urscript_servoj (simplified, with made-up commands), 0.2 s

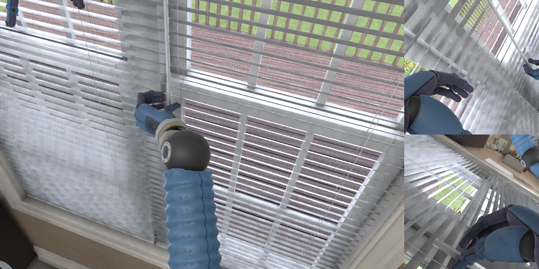R joints -53 126 92 101 144 -42 -104, 690 -138 1525, 81 52 -28, -54 84 1, 21, tips 15 23 144, 23 59 142, 6 59 142, -10 60 137. L joints 158 18 -98 64 114 -103 47, 536 39 1740, 0 0 -100, -100 0 0, 116, tips 15 27 139, 23 -111 142, 6 -111 142, -10 -112 137. Torso joints 354. Camera 306 -628 2053, 51 49 -71, 72 -69 4
right: servoj([-0.9169, 2.1922, 1.6083, 1.7635, 2.5189, -0.7254, -1.8213])
right: rq_move(209)
right: set_thumb([0.015, 0.023, 0.144])
right: set_index([0.023, 0.059, 0.142])
right: set_middle([0.006, 0.059, 0.142])
right: set_ring([-0.010, 0.060, 0.137])
left: servoj([2.7585, 0.3120, -1.7047, 1.1112, 1.9904, -1.7998, 0.8170])
left: rq_move(0)
left: set_thumb([0.015, 0.027, 0.139])
left: set_index([0.023, -0.111, 0.142])
left: set_middle([0.006, -0.111, 0.142])
left: set_ring([-0.010, -0.112, 0.137])
set_torso([0.354])

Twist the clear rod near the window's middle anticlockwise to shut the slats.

right: servoj([-0.7709, 2.1919, 1.4551, 1.8359, 2.3302, -0.5931, -1.5800])
right: rq_move(210)
right: set_middle([0.005, 0.059, 0.142])
